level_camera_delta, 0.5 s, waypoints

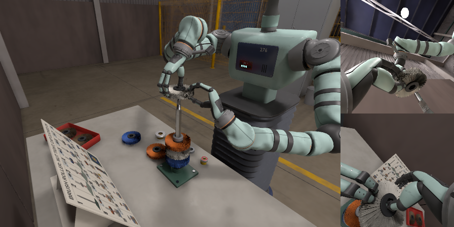R 8 211 562, 0 100 1, -74 0 -67, 44, tips 13 11 104, 21 67 105, 5 68 105. L 70 219 556, -86 0 51, 0 100 0, 17, tips 13 -25 104, 21 -55 105, 6 -55 105. Base. Camera 585, 0 46 89, 100 0 0

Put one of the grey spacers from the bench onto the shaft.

R492489521491498505508t500496500i500505500m500504500 L501543500501501500486t503477491i498511496m499512495 B500499500
